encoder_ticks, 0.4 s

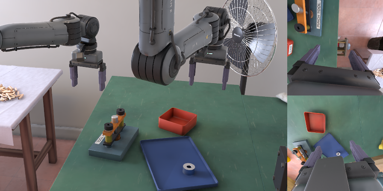R joints -3 -1 14 102 -3 -99 -10, 405 -327 218, 0 0 -100, 0 -100 0, 94. L joints -2 1 -27 92 10 -90 18, 383 83 159, 0 0 -100, 0 100 0, 94. Torso joints 699. Base. Camera -756 -457 702, 87 26 -42, 30 -95 3
2013,2033,2204,3212,2009,921,1930,94,2028,2057,1738,3090,2158,1029,2249,94,699,0,0,2048

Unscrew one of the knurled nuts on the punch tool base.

2013,2013,2230,3213,1893,923,2057,54,2017,2063,1744,3102,2138,1027,2223,54,698,0,0,2048
